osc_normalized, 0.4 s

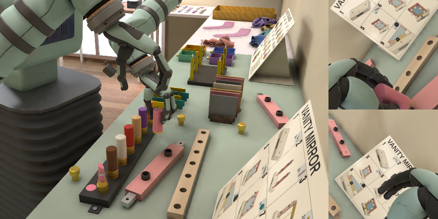R 567 -182 301, 0 0 -100, 91 41 0, 49, tips 12 9 105, 20 70 106, 5 71 105. L 489 -9 143, -1 1 -100, -99 -11 1, 19, tips 13 -22 104, 21 -54 105, 5 -53 106. Base. Camera 889 -613 513, -48 76 -43, 84 54 1

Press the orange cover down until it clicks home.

[-0.001, -0.002, 0.000, 0.000, 0.000, 0.000, -0.22, 0.000, 0.000, 0.000, 0.000, 0.000, 0.000, 0.000, 0.000, 0.000, -0.063, -0.597, 0.016, 0.001, 0.002, -0.178, 0.89, 0.000, 0.000, 0.000, -0.001, 0.008, -0.005, 0.000, 0.000, 0.000, 0.000, 0.000, 0.000]
